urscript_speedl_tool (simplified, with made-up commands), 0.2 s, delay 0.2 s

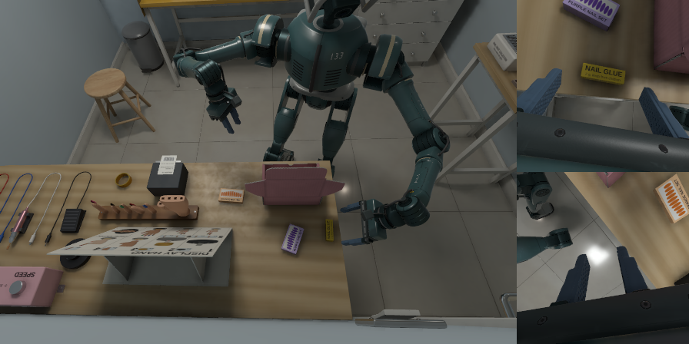R -124 694 584, 23 96 -13, -47 -1 -88, 35. L 235 810 254, -62 78 7, 12 0 99, 98. Base. Camera 892, -5 87 49, 100 5 0

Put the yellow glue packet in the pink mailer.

right: speedl(in_tool([0.000, 0.000, 0.000, 0.00, 0.00, 0.00]), a=5)
right: rq_move(173)
left: speedl(in_tool([0.003, 0.005, 0.088, 0.01, 0.00, -0.01]), a=5)
left: rq_move(29)
set_base([0.000, 0.000, 0.00])
